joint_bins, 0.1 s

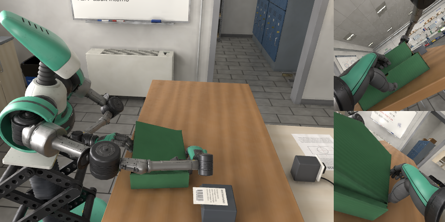R joints 90 29 -83 37 -38 82 95, 632 -153 850, -11 37 -92, 8 93 36, 64, tips 15 7 124, 21 86 125, 4 86 125, -12 87 122, -28 89 109. L joints 59 17 -104 128 -50 -98 84, 370 -104 872, 78 -22 -59, -57 14 -81, 62, tips 14 -8 124, 21 -85 125, 4 -86 126, -13 -85 122, -28 -88 109. Torso joints 178. Base. Camera 482 -1020 1597, 6 87 -49, 100 -6 1

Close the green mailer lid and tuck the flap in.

128 128 128 128 128 128 128 166 128 128 128 128 128 128 128 128 128 128 128 128 128 128 128 128 128 126 127 127 128 130 165 128 128 128 128 128 128 128 128 128 128 127 128 128 128 128 128 128 128 128
